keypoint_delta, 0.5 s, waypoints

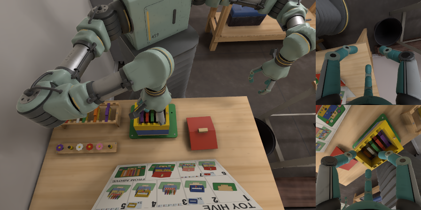R -19 505 236, -1 100 1, -30 -1 95, 59, tips 0 -41 147, 31 18 147, -32 18 147. L 455 601 410, 0 100 0, 95 0 32, 59, tips 0 38 146, 33 -19 147, -33 -19 147. Base. Camera 705, -3 89 46, 100 3 0

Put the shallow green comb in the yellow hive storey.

R499491494522499522480499479t500505500i499499500m501499500 L500500500505500501496500499t500501500i500500500m500500500 B500500500
